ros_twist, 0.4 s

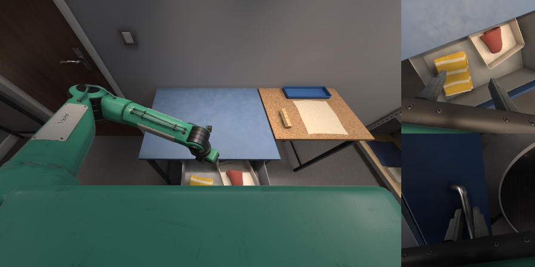R 64 -160 86, 77 0 -64, -64 1 -77, 19. L 351 -36 309, -1 -21 -98, -49 -85 19, 77. Base. Head 0 57. Camera 123 -1 908, 54 0 -84, 0 -100 0

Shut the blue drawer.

right_twist: {linear: {x: 0.017, y: -0.001, z: -0.011}, angular: {x: 0.00, y: 0.00, z: 0.00}}
right_gripper: {position: 0.000}
left_twist: {linear: {x: 0.003, y: 0.009, z: 0.001}, angular: {x: 0.00, y: 0.00, z: 0.00}}
left_gripper: {position: 0.077}
cmd_vel: {linear: {x: 0.000, y: 0.000}, angular: {z: 0.000}}
head: {pan: 0.00, tilt: 0.00}
